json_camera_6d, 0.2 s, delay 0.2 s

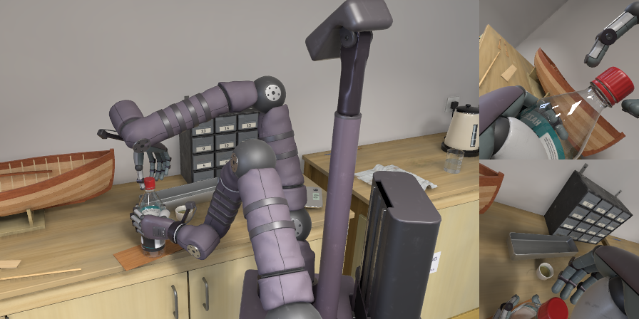R -269 61 1295, -1 92 38, 28 -36 89, 51, tips 15 9 140, 21 75 141, 4 75 140, -12 75 136, -27 78 121. L -278 143 1370, -32 -35 88, 94 -7 32, 28, tips 15 -20 139, 20 -64 139, 4 -62 139, -12 -63 136, -27 -72 121. Camera 806, 1 -92 -39
{"right": {"position": [-0.269, 0.061, 1.295], "rotation": [-0.960, -0.118, 0.256, 0.281, -0.363, 0.888], "gripper": 0.051, "thumb": [0.015, 0.009, 0.140], "index": [0.021, 0.075, 0.141], "middle": [0.004, 0.075, 0.140], "ring": [-0.012, 0.075, 0.136], "little": [-0.027, 0.078, 0.121]}, "left": {"position": [-0.278, 0.143, 1.370], "rotation": [0.054, -0.933, -0.357, 0.945, -0.068, 0.320], "gripper": 0.028, "thumb": [0.015, -0.020, 0.139], "index": [0.020, -0.064, 0.139], "middle": [0.004, -0.062, 0.139], "ring": [-0.012, -0.063, 0.136], "little": [-0.027, -0.072, 0.121]}}

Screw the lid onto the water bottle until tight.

{"right": {"position": [-0.267, 0.061, 1.291], "rotation": [-0.818, 0.212, -0.534, -0.575, -0.322, 0.753], "gripper": 0.051, "thumb": [0.015, 0.009, 0.140], "index": [0.021, 0.075, 0.141], "middle": [0.004, 0.075, 0.140], "ring": [-0.012, 0.076, 0.136], "little": [-0.027, 0.078, 0.121]}, "left": {"position": [-0.278, 0.144, 1.370], "rotation": [0.054, -0.933, -0.356, 0.945, -0.068, 0.321], "gripper": 0.012, "thumb": [0.014, -0.033, 0.137], "index": [0.020, -0.058, 0.138], "middle": [0.004, -0.062, 0.139], "ring": [-0.012, -0.063, 0.136], "little": [-0.027, -0.069, 0.120]}}
